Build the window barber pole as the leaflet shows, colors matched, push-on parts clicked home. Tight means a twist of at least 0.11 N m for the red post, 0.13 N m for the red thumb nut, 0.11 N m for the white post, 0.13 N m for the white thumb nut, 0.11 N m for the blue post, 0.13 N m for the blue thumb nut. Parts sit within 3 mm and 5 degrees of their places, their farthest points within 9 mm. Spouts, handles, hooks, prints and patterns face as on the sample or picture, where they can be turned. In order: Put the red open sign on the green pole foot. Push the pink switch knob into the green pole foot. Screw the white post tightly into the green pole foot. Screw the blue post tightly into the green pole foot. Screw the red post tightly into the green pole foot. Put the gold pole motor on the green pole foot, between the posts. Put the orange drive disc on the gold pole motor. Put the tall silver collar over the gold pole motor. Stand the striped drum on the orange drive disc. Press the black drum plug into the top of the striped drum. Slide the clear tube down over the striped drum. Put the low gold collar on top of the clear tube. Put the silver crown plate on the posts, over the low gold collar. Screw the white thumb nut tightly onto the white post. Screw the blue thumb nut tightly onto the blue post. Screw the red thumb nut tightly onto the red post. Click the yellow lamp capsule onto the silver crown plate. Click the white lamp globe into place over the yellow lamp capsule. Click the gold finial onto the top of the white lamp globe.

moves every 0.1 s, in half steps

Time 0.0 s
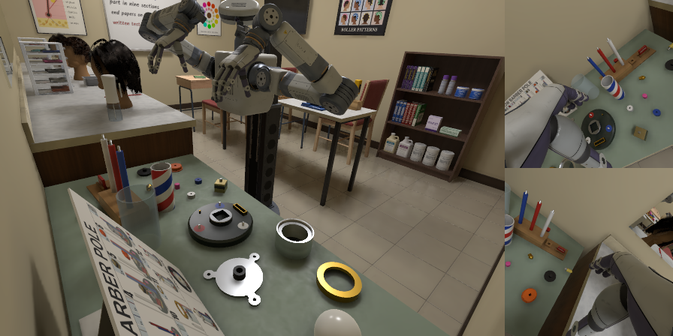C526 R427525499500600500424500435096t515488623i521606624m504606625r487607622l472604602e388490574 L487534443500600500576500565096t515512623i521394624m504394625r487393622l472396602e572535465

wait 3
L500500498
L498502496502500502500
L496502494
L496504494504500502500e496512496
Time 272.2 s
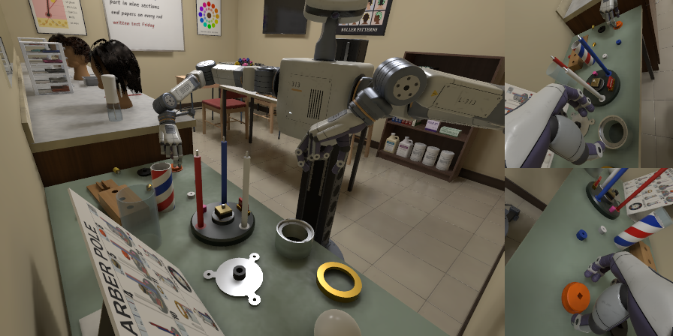C526 R429608481494600497546500411061t515509624i523585626m506585625r490540566l479539560e448534574 L543560382500600501597500474049t516485624i524421625m506421626r490460566l478461559e646525377

R500532500
R500518500
hold
hold
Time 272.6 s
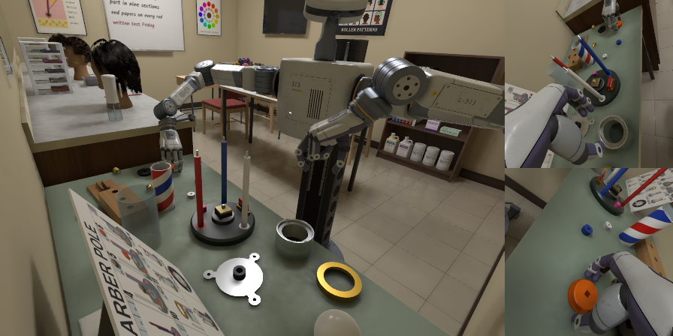C526 R429612481493600497546500411061t515509624i523585626m506585625r490540566l479539560e447535572 L543560382500600501597500474049t516485624i524421625m506421626r490460566l478461559e646525377

hold
Rt500505500i500497500m500495500
hold
Ri500496500m500495500
Rt500504500i500496500m500495500
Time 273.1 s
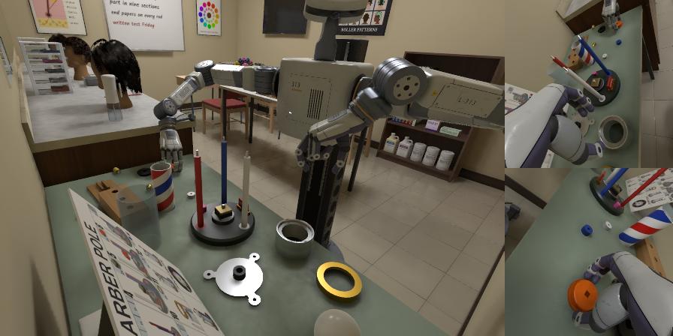C526 R429612481493600497546500411052t515514624i523581626m506580625r490540566l479539560e447535572 L543560382500600501597500474049t516485624i524421625m506421626r490460566l478461559e646525377

Rt500504500i500496500m500495500
Rt500504500i500495500m500495500
Rt500504500i500495500m500495500
Rt500499500i500494500m500501500
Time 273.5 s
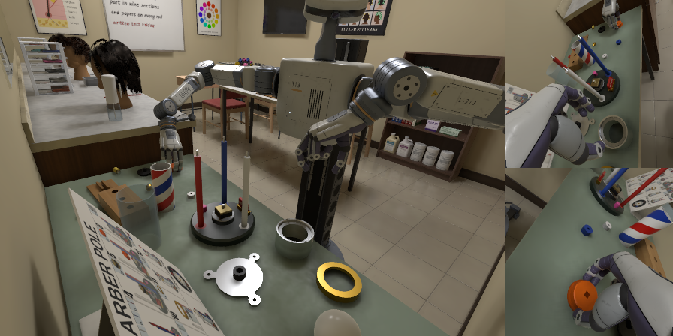C526 R429612481493600497546500411045t515516625i524576626m506576626r490540566l479539560e447535572 L543560382500600501597500474049t516485624i524421625m506421626r490460566l478461559e646525377

Ri500494500m500501500
Rt500503499i500498499m500498499
Rt500510499i500497499m500495499r500500498l500500499
Rt501517498i499495499m500493499r500500497l501500497
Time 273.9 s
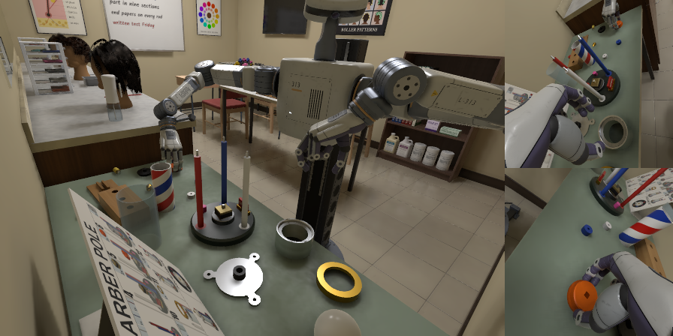C526 R429612481493600497546500411044t515516624i524574625m506575625r490540566l478539559e447535572 L543560382500600501597500474049t516485624i524421625m506421626r490460566l478461559e646525377

Rt501516498i499493499m500493499
Ri499492499m500491498r500500497l501501497
Rr500500497l501500497
Rl500500498
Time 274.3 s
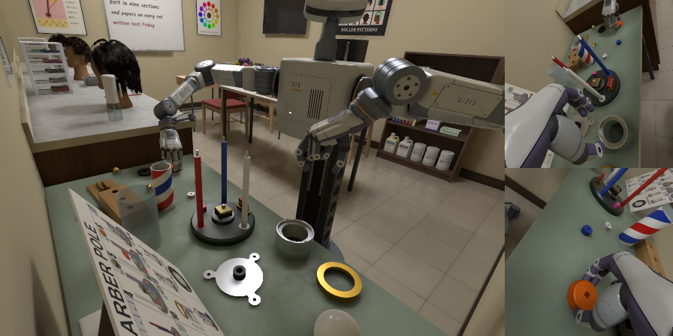C526 R429612481493600497546500411043t515517624i524574626m506575626r490540561l479539555e447535572 L543560382500600501597500474049t516485624i524421625m506421626r490460566l478461559e646525377

Rr500500497l500500498
R500498500
R500482500t501515497r500501497l500501498
R502460496
R507440476500498500500
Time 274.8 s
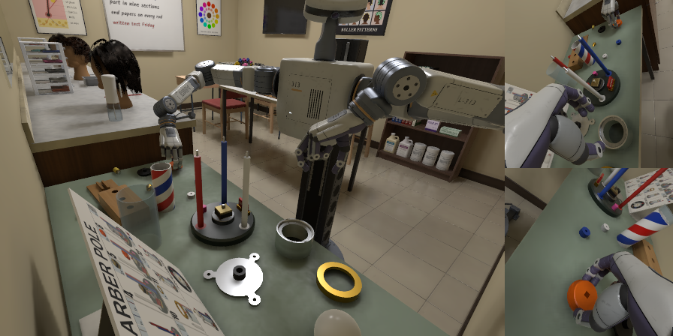C526 R429608481494600497546500411043t515517624i524574626m506575626r490541558l479540553e448534573 L543560382500600501597500474049t516485624i524421625m506421626r490460566l478461559e646525377

R511430454500494500500r500501498l500501498
R518424436500492500500
R520420427500490500500
R520418423500490500500r499501499
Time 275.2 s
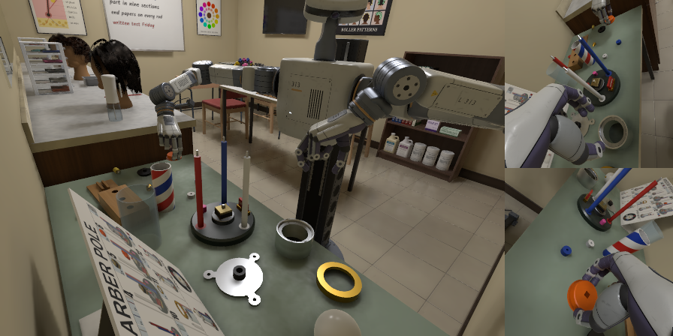C526 R432593469493600497550500414043t515517624i524574626m506575626r490542557l478541551e443533567 L543560382500600501597500474049t516485624i524421625m506421626r490460566l478461559e646525377

R520418423500492498500e466476437 Le500502500
R520416423500492498500e468468433
R520418423500490500500
R522418423500490500500
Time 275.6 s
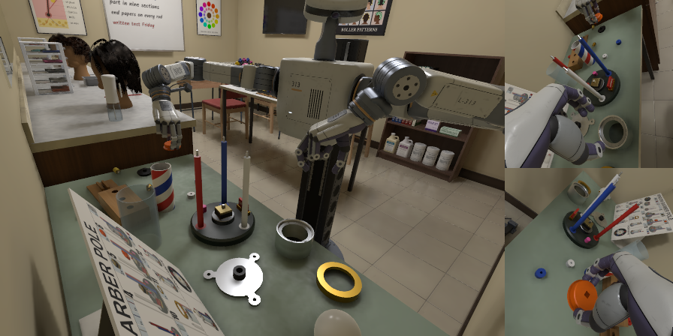C526 R436576453494600496556500417043t515517624i524574626m506575626r490542556l478541551e437528554 L543560382500600501597500474049t516485624i524421625m506421626r490460566l478461559e646526376

R522418423500490500500
R524418423500490500500
R528422421500490500500
R538430419498490500500e492458416
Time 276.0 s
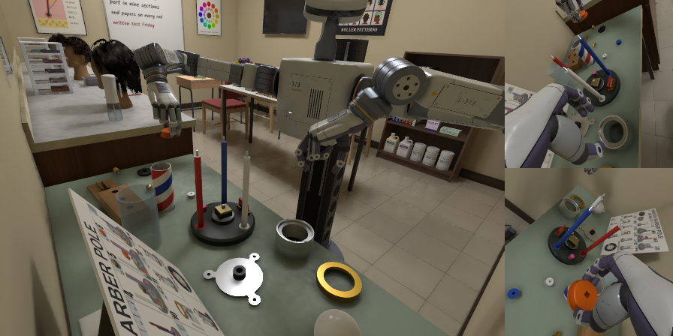C526 R441560438495600496561500421043t515517624i524574626m506575626r490542556l478541551e433521537 L543560382500600501597500474049t516485624i524421625m506421626r490460566l478461559e646526376

R550442417498490500500
R566460420500490500500
R578476424500490500500
R586488426500490500500e508478420
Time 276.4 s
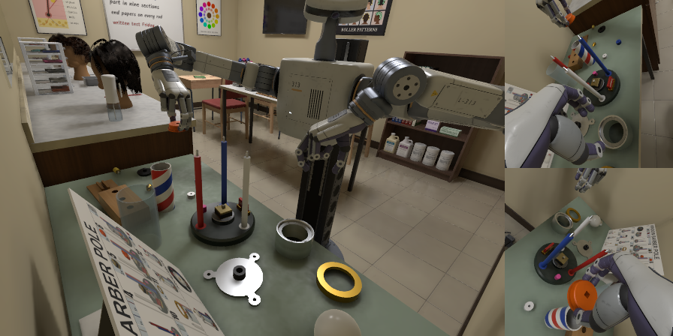C526 R454551421495600496567500426043t515517624i524574626m506575626r490542556l478541551e433515519 L543560382500600501597500474049t516485624i524421625m506421626r490460566l478461559e646526376

R590496430500490500500e514474418
R592500431500490500500t502515498m500491497r500501500
R592502433498492500500
R588504434498492500500
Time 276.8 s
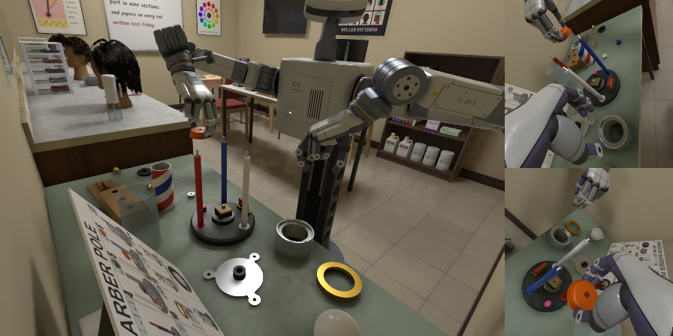C526 R472550407495600496572501430043t516517624i524574626m506575625r490543556l478541551e436511502 L543560382500600501597500474049t516485624i524421625m506421626r490460566l478461559e646526376

R582512440498492500500e526492425
R561532454500494500500e522498441
R537554473500496500500e511512462
R514570490
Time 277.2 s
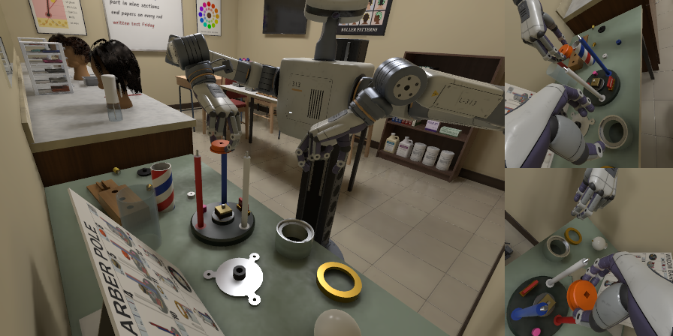C526 R485556397495600496575501434043t516517624i524574626m506575625r490543556l478541551e440511490 L543560382500600501597500474049t516485624i524421625m506421626r490460566l478461559e646526376

R504576498
R498576500
R498576500e494532498
R500576502e496530496
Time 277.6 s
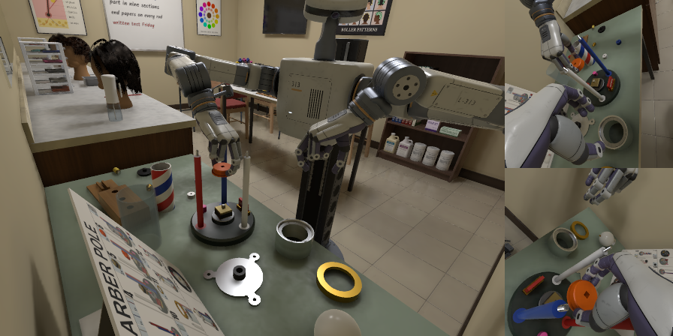C526 R486572397495600495575501434043t516517624i524574626m506575625r490543556l478541551e439518489 L543560382500600501597500474049t516485624i524421625m506421626r490460566l478461559e646526376

R500576502e496532498
R500576502e496536498
R498572500e498538494
R500560500e500526494
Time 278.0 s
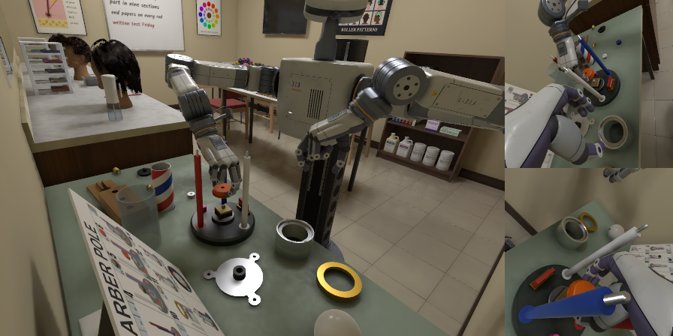C526 R486587397495600495575500434043t516517624i524574626m506575625r490543556l478541551e438525488 L543560382500600501597500474049t516485624i524421625m506421626r490460566l478461559e646526376

R500544500e500522496
R500522500e500512498
R500506500
hold
